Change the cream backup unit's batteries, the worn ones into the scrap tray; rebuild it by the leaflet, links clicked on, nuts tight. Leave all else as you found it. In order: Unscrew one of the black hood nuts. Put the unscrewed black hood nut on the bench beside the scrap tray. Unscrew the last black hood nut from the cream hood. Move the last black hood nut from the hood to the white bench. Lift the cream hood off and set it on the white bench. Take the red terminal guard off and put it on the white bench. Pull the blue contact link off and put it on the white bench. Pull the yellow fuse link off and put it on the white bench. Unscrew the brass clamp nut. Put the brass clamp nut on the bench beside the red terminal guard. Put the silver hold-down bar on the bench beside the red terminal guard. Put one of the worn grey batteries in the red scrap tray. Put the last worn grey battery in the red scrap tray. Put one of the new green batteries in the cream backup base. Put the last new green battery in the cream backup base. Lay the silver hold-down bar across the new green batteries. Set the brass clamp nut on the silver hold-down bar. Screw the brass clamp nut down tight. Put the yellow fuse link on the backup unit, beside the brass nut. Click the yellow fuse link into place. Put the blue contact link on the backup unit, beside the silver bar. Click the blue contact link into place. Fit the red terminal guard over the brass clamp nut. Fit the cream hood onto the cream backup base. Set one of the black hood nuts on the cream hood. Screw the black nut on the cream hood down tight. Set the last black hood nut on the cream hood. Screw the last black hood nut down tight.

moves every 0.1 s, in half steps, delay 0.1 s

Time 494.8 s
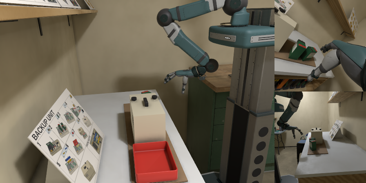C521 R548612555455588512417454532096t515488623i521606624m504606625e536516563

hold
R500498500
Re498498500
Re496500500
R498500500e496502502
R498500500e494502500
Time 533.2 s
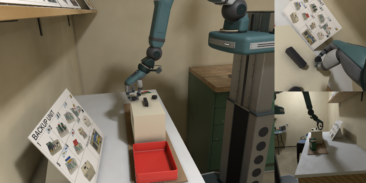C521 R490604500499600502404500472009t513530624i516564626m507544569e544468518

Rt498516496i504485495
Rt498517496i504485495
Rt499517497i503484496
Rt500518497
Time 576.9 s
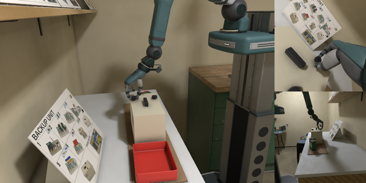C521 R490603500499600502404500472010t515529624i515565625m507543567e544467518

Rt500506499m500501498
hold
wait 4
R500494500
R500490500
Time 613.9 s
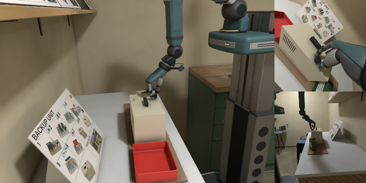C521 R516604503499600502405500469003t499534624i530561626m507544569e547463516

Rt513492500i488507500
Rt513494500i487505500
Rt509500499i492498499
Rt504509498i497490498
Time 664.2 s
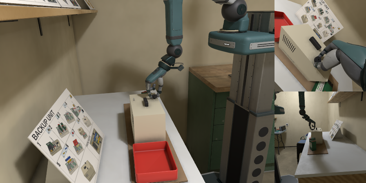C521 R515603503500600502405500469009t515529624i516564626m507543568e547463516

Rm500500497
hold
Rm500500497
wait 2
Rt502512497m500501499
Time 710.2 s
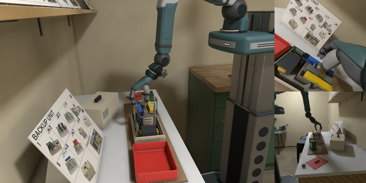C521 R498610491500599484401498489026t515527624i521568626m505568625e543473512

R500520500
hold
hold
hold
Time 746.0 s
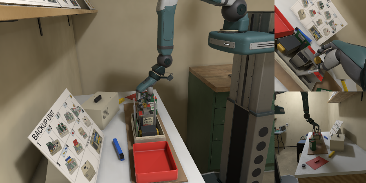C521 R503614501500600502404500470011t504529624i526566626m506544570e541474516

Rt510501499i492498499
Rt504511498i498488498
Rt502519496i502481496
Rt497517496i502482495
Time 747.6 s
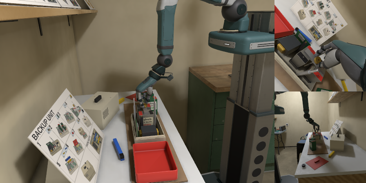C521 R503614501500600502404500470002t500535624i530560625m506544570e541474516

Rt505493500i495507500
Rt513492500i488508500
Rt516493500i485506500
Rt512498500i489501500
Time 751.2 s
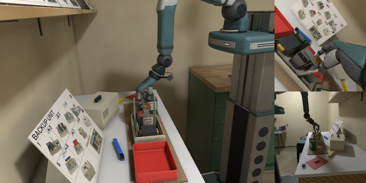C521 R503614501499600502404500470003t504535624i526561626m506544570e541474516

Rt495499500i505500499
Rt496497500i504503499
Rt500495500i500504500
Rt507493500i494508500
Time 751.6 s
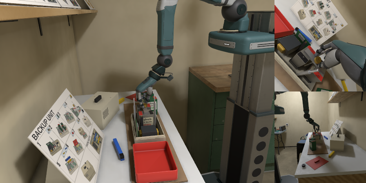C521 R503614501500600502404500470003t499534624i532561625m506544570e541474516

Rt514492500i487508500
Rt515494500i485506500
Rt511499500i490499500
Rt505509498i496490498
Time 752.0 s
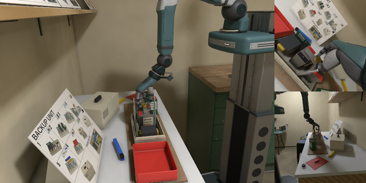C521 R503614502500600502404500470016t514526624i517570625m506544570e541474516

Rt502517496i501482496
Rt501519495i503481495
Rt497517495i503482495
Rt497517495i504482495
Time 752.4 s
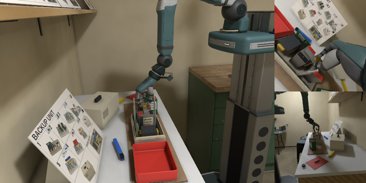C521 R503614501500600502405500470009t516530624i515565625m506544570e541474516

Rt497518495i504482494
Rt497519495i504481494
Rt499520495i503481494
Rt500521495i502480494
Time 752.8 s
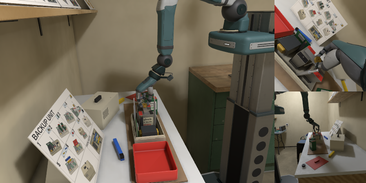C521 R503614501499600502404500470008t510531624i520564626m506544570e541474516

Rt502521496
Ri498481494
Rt505520496i496481494
Rt495500500i504499500
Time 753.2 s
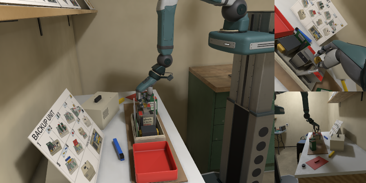C521 R503614502499600502404500470002t504535624i526561626m506544570e541474516

Rt494498500i506501500
Rt497496500i504503500
Rt503493500i497506500
Rt511492500i489508500
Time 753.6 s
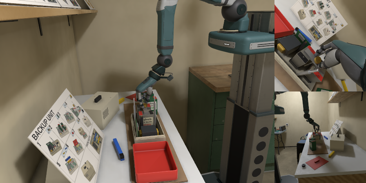C521 R503614502500600502404500470005t499533624i531562626m506544570e541474516

Rt516493500i485507500
Rt513497499i488502499
Rt508505498i495494498
Rt503514497i500485497
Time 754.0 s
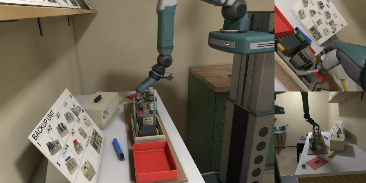C521 R503614502500600502404500470015t515527624i516569626m506544570e541474516

Rt501519495i502481495
Rt497517496i502482495
Ri503482494
Rt497517495i504482494
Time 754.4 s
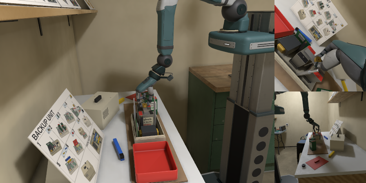C521 R503614501500600502405500470009t515531624i515565625m506544570e541474516

Rt498518495i505482494
Rt498519495i504481494
Rt499520495i503481494
Rt500521495i501480494
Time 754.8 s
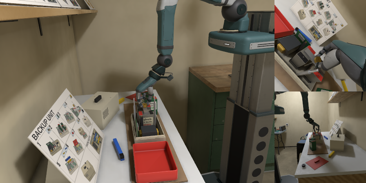C521 R503614501500600502404500470007t510532624i521564626m506544570e541474516

Rt502521496i500480494
hold
Rt496502500i503498500
Rt495498500i504501500
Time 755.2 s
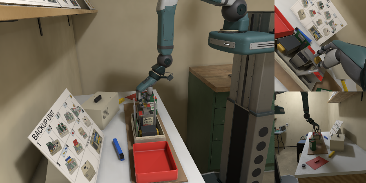C521 R503614502499600502404500470001t503536624i528559626m506544570e541474516

Rt496497500i504502500
Rt501495500i500505500
Rt508492500i492508500
Rt515492500i486508500
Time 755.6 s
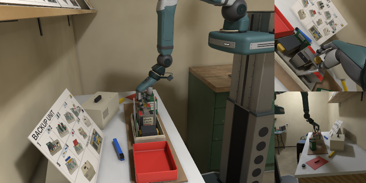C521 R503614502500600502404500470006t500532624i531563626m506544570e541474516

Rt515494500i486505500
Rt510501499i492498499
Rt505511498i498488498
Rt502518496i502481496
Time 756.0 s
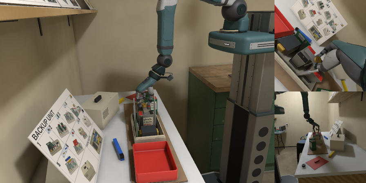C521 R503614502500600502404500470013t516527624i516567625m506544570e541474516

Rt497518495i502481495
hold
Rt497517495i503482494
Rt498518495i504482494
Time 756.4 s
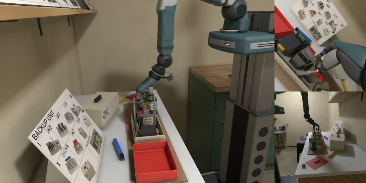C521 R503614501499600502405500470009t514530624i515564626m506544570e541474516

Rt498519495i505481494
Rt499520495
Rt499521495i502480493
Rt501521496
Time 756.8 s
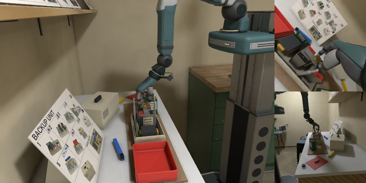C521 R503614502499600502404500470007t509532624i522563626m506544570e541474516

Rt503521496i499480494
Rt496503500i504496500
Rt496499500i505499500
Rt495497500i504502500
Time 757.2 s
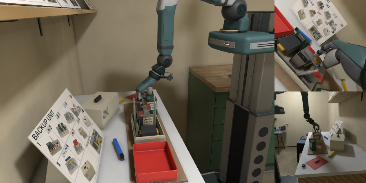C521 R503614502499600502404500470001t501536624i529560626m506544570e541474516

Rt498496500i501504500
Rt505493500i495507500
Rt513492500i488508500
Rt516493500i485506500
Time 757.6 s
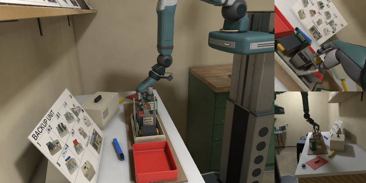C521 R503614502500600502404500470009t502530624i528565626m506544570e541474516

Rt512498499i489501499
Rt506507498i495492498
Rt503516496i501484496
Rt501519495i502481495
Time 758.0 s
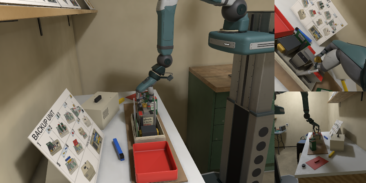C521 R503614502500600502404500470011t516529623i515566625m506544570e541474516

Rt497517496i503482495
hold
Rt497517495i504482494
Rt498518495i505481494
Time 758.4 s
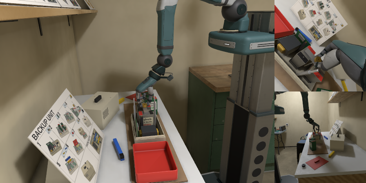C521 R503614501500600502405500470009t514531624i516565625m506544570e541474516

Rt498519495
Rt499520495i503480494
Rt501521496
Rt503521496i499480494
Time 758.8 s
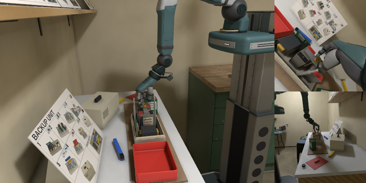C521 R503614502499600502404500470005t507533624i524562626m506544570e541474516

hold
Rt496501500i503499500
Rt495497500i504502500
Rt497496500i503504500
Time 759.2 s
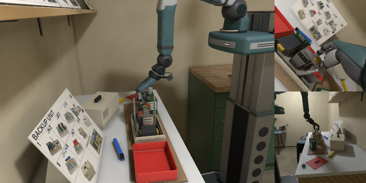C521 R503614502499600502404500470001t501536624i530559626m506544570e541474516

Rt502494500i498506500
Rt510492500i491508500
Rt515492500i485507500
Rt514496500i487503500
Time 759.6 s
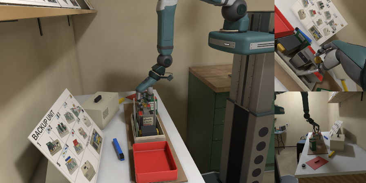C521 R503614502500600502404500470012t505529624i525567626m506544570e541474516

Rt509503499i493496499
Rt504513497i499487497
Rt502519495i502481495
Rt497517495i503481495
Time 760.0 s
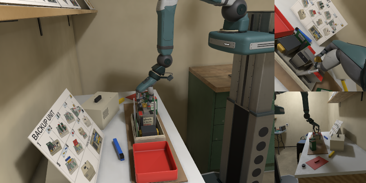C521 R503614502500600502404500470010t516530624i515566625m506544570e541474516

Rt497517495
Rt497517495i503482494
Rt498518495i503481494
Rt498519495i504481494
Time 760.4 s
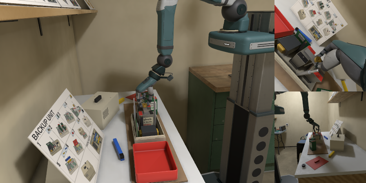C521 R503614501499600502404500470009t513530624i517565626m506544570e541474516

Rt499520495i504481494
Rt500521496i502480494
Rt502521496i500480494
hold
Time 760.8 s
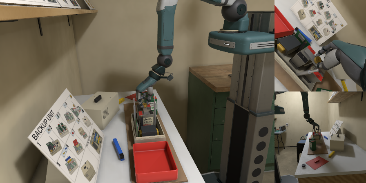C521 R503614502499600502404500470005t506533624i525562626m506544570e541474516

Rt496502500i503498500
Rt496498500i504501500
Rt496497500i504503500
Rt500495500i500504499
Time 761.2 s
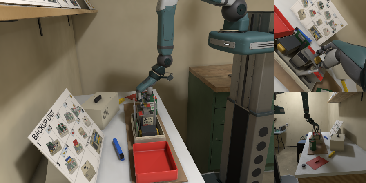C521 R503614501500600502404500470002t500535624i531560626m506544570e541474516

Rt506492500i493507500
Rt514492500i487508500
Rt515494500i485506500
Rt511500499i490500499
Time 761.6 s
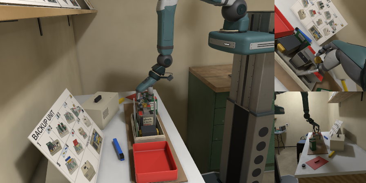C521 R503614502500600502404500470014t509527624i522568626m506544570e541474516

Rt505509498i496490498
Rt502517496i501482496
Rt501519496i503481496
Rt497517496i503482495
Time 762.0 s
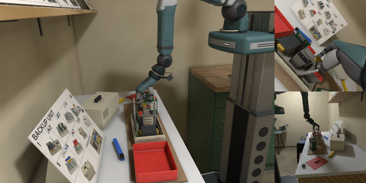C521 R503614501500600502405500470010t516530623i515565625m506544570e541474516

Rt497517495i504482494
Rt497518495i504481494
Ri504481494
Rt499520495i504481494
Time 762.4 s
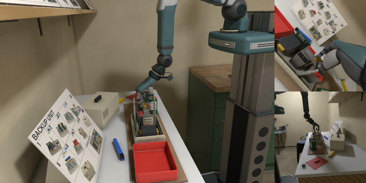C521 R503614501499600502404500470009t512531624i518564626m506544570e541474516

Rt500521495i503480494
hold
Rt504521496i498481494
Rt505520496i496481493
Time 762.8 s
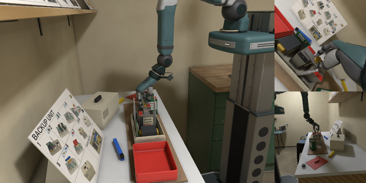C521 R503614501500600502404500470004t505534624i527561626m506544570e541474516

Rt495501500i503499500
Rt495498500i504503500
Rt497496500i502505500
Rt503493500i496507500
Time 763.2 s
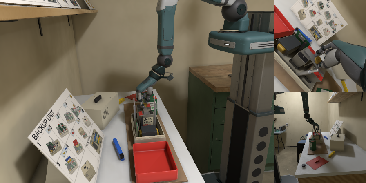C521 R503614501500600502404500470002t499535624i531560626m506544570e541474516

Rt511491500i489508500
Rt516492500i485507500
Rt513497500i488502500
Rt507505499i494494499
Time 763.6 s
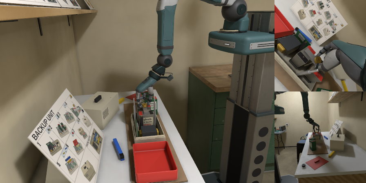C521 R503614502500600502404500470016t512526624i519569626m506544570e541474516

Rt503515497i500485497
Rt502519495i503481495
Rt497517495i503482495
hold
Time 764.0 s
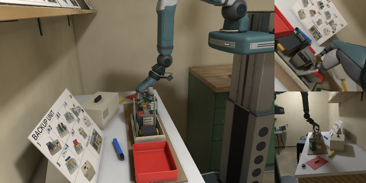C521 R503614502500600502404500470009t516531624i516565625m506544570e541474516

Rt497517495i503482494
Rt499518495i504482494
Rt499519495
Rt500520495i503481494
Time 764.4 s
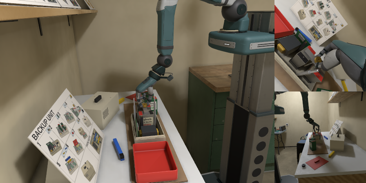C521 R503614501499600502404500470008t510531624i519564625m506544570e541474516

Rt501520496i502481494
Rt503520496i501481494
Rt505520496i498482494
Rt497501500i503499500
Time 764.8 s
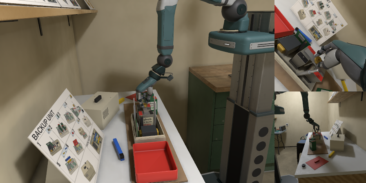C521 R503614501500600502404500470000t503536624i528559625m506544570e541474516

Rt496497500i504503500
Rt496496500i503504500
Rt501494500i499506500
Rt508492500i492508500
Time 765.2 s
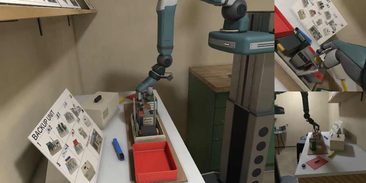C521 R503614502500600502404500470003t499534624i532561625m506544570e541474516

Rt515492500i486507500
Rt515494500i486505500
Rt510501500i492498500
Rt504511498i498488498
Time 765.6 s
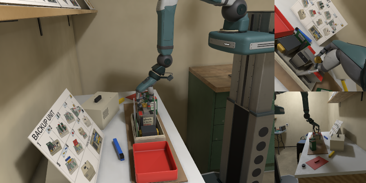C521 R503614502500600502404500470016t515526624i517569625m506544570e541474516

Rt502518496i502481496
Rt497517495i502482495
Ri503482495
Rt497517495
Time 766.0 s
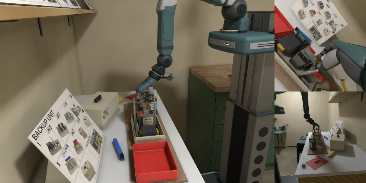C521 R503614501500600502405500470009t515531624i516564625m506544570e541474516

Rt498518495i504482494
Rt498519495
Rt498520495i503481494
Rt499521496i502481494
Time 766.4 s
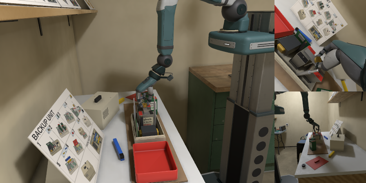C521 R503614501499600502404500470007t511531624i520564626m506544570e541474516

Ri501481494
Rt504521496i499481494
Rt508515497i498485495
Rt504509499i499491497
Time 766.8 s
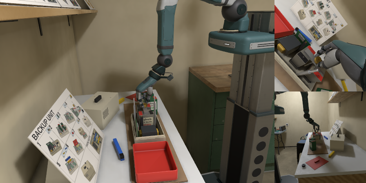C521 R503614502499600502404500470001t503536624i528559626m506544570e541474516

Rt497501500i502499500
Rt494498500i504503500
Rt498495499i501505500
Rt505492500i495508500
